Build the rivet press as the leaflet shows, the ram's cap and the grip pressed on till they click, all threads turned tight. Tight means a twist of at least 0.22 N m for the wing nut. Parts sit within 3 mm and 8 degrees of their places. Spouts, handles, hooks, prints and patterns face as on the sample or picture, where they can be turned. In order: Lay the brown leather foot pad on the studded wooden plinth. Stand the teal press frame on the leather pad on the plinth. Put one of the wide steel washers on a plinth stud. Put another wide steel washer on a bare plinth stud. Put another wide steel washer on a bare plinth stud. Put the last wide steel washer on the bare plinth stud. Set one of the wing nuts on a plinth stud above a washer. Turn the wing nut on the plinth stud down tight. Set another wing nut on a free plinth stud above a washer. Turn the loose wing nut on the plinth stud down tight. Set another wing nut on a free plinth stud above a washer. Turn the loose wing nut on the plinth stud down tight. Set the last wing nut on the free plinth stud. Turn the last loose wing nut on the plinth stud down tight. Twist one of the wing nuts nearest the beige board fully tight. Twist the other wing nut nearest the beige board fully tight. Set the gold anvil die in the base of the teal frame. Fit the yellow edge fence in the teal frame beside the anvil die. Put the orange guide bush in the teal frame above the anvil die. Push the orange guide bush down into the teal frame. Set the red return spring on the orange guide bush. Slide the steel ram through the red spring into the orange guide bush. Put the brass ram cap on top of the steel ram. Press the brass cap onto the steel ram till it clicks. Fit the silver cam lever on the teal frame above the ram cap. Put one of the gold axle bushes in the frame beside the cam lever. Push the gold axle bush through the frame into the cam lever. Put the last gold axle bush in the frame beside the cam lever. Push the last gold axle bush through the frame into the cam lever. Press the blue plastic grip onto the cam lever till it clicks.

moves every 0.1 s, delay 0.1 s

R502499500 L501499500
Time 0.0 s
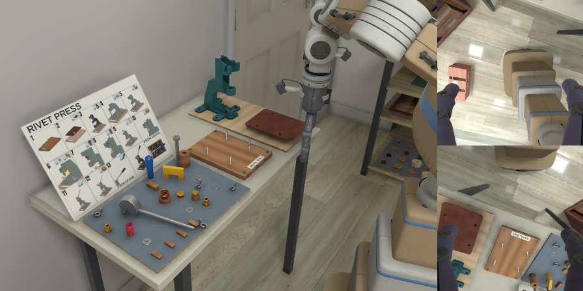C533 R570644538500600500471500404126t500426646i500574647e611557571 L554639469500600500529500596126t500575646i500426647e568553418

B502500498
B506501494
L501499500 B511502488
B517502481
B523502475
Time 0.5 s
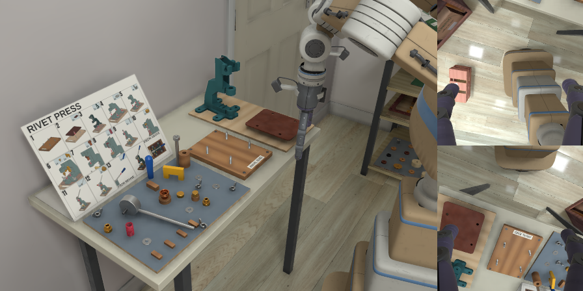C533 R568644540500600500469500405126t500426646i500574647e610557572 L551639472500600500532500595126t500575646i500426647e565553420

R500499501 B528503470
B532503465
B537504460
B539504458
B541504455
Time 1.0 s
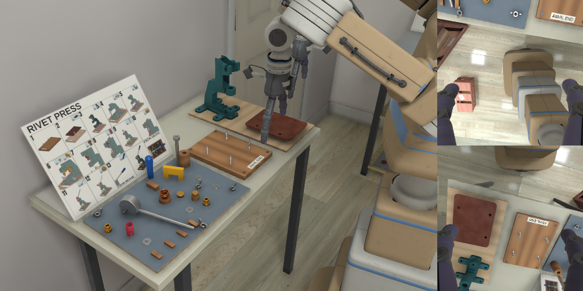C533 R560644555500600500457500410126t500426646i500574647e605557580 L533640489500600500543500590126t500575646i500426647e543553435

B543504453
L503498500 B545504452
B544504452
B542504453
B540504456
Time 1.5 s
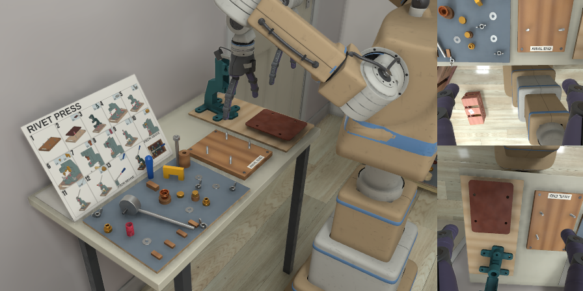C533 R551644576500600500442500419126t500426646i500574647e601557593 L514640516500600500558500581126t500575646i500426647e514553461

B538503459
B534503463
B530503468
B526503472
B520502478
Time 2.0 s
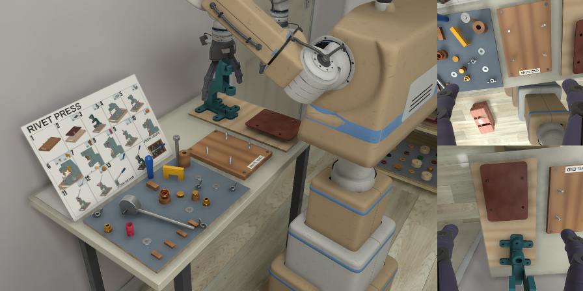C533 R548644594500600500431500428126t500426646i500574647e599557605 L502640540500600500569500572126t500575646i500426647e494553486

B514502484
B509501491
hold
hold
hold
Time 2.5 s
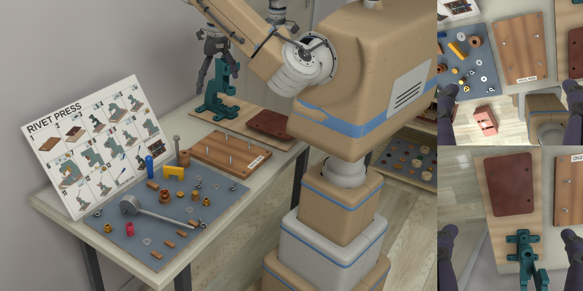C533 R547644599500600500428500430126t500426646i500574647e599556609 L500639547500600500572500569126t500575646i500426647e488553496

R496491508500498502500t500508500i500492500 L509508505502499498500t500492500i500508500
R492483518499497505500t500512500i500488500 L517519512503498497500t500488500i500512500
R493482527498497508500t500511500i500489500 L526530519505497495500t500489500i500511500
R498486531498497510500t500509499i500490499 L533537524507497494500t500491500i500511500
R510501528496500511500t500506500i500489500 L537541526508497493500t500493500i500511500
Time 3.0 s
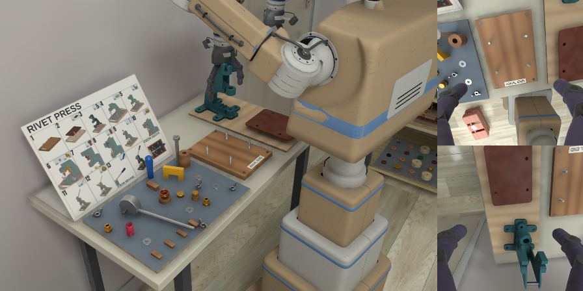C533 R544639606494600498431495428110t500437646i500563647e603555611 L506647551504600504570494571110t500564646i500437647e487559500

R522518523494504511500t500505500i500489500 L537542525508496493500i500511500
R533534516493508511500t500506500i500488500 L538542526509496493500t500495500i500511500
R539544510493509511500t500507500i500489500e554535533 L538542526509496493500t500494500i500511500
R538551503493507509500t500507500i500489500 L538543526509496493500t500493500i500511500
R530553496493502507500t500508500i500488500 L536542525509496493500t500492500i500511500
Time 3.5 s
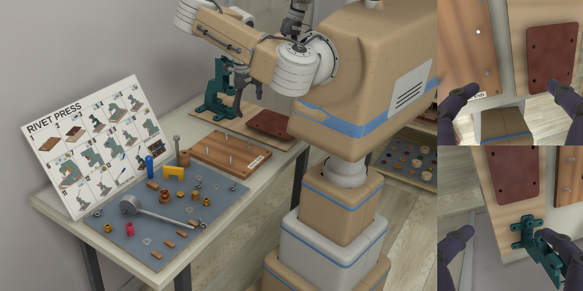C533 R557654617472595489428471437081t500448646i500545647e626566628 L527672568517597519562474574082t500553646i500455647e487578512

R519556489493496505500t500508500i500488500 L535542524509496493500t500492500i500512500
R508558482493490502500t500508500i500488500 L532540522509496494500t500492500i500512500
R500557477493485500500t500508500i500490500e478534502 L523534516507497496500t500492500i500511500
R496552476494483499500t500509500i500495500 L512525508505498497500t500492500i500506500
R496542482496487499500t500512500i500496500 L505513502t500489500i500505500
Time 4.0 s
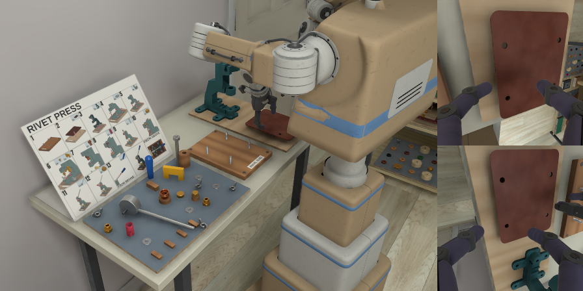C533 R564684610471591472439459432052t500460646i500529647e632587634 L543693580524591532555460573053t500540646i500471647e494599520

R497529489498493499500t500512500 Lt500488500
R500514495t500507499i500487497 L501499499t500496499i500508498
R500504498t500504500i500499500 Lt500487496i500521493
Lt500497500i500499500
hold
